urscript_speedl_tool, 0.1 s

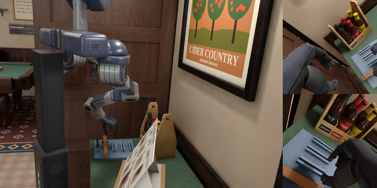R -155 660 1418, 4 100 8, 98 -6 21, 19, tips 15 23 124, 15 71 126, 6 44 74, -10 40 66, -22 39 60. L -259 346 1562, 0 100 -1, -99 0 -11, 31, tips 15 -24 125, 24 -70 125, 7 -70 125, -10 -40 66, -22 -39 59. Base. Camera 788, 2 27 96, 100 -6 0

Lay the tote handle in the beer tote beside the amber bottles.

speedl(in_tool([-0.014, -0.091, 0.108, 0.03, 0.06, 0.17]), a=5) # right
rq_move(204) # right
set_thumb([0.000, 0.000, 0.000]) # right
set_index([0.000, 0.000, 0.000]) # right
set_middle([0.000, 0.000, 0.000]) # right
set_ring([0.000, 0.000, 0.000]) # right
set_little([0.000, 0.000, 0.000]) # right
speedl(in_tool([0.000, 0.000, 0.000, 0.00, 0.00, 0.00]), a=5) # left
rq_move(173) # left
set_thumb([0.000, 0.000, 0.000]) # left
set_index([0.000, 0.000, 0.000]) # left
set_middle([0.000, 0.000, 0.000]) # left
set_ring([0.000, 0.000, 0.000]) # left
set_little([0.000, 0.000, 0.000]) # left
set_base([0.000, 0.000, 0.00])
